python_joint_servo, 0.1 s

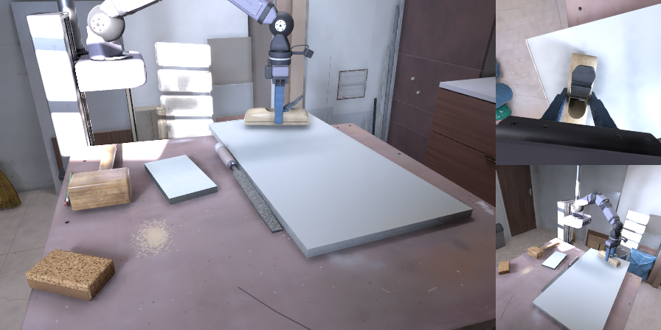R joints 27 56 68 0 57 -7, 537 -246 45, -1 0 -100, -34 -94 0, 52. Torso joints 886. Camera 106 -1276 402, 27 86 -43, 95 -31 -1
arm.servo_j([0.477, 0.977, 1.183, 0.001, 0.988, -0.129])
arm.gripper.move(0.052)
torso.move(0.886)

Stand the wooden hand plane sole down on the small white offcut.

arm.servo_j([0.519, 0.898, 1.245, 0.002, 1.006, -0.118])
arm.gripper.move(0.037)
